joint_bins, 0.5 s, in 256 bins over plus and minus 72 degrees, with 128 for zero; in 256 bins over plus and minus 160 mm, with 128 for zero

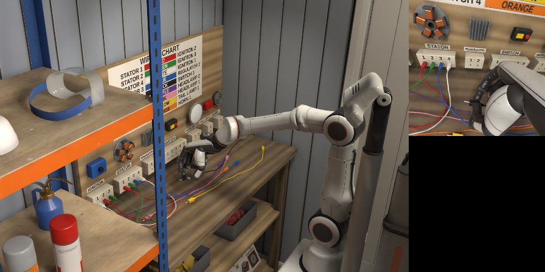R joints 5 -5 119 13 31 2, 620 42 62, 12 41 -90, 93 -36 -4, 0, tips 23 53 154, 28 80 158, 9 64 89, -15 61 80, -31 59 73. Torso joints 277. Base. Camera -291 1284 1011, 50 -74 -45, -83 -56 1

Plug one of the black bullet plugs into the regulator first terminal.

114 132 120 62 138 220 0 128 128 128 128 128 128 128 128 128 128 128 128 128 128 128 128 128 128 128
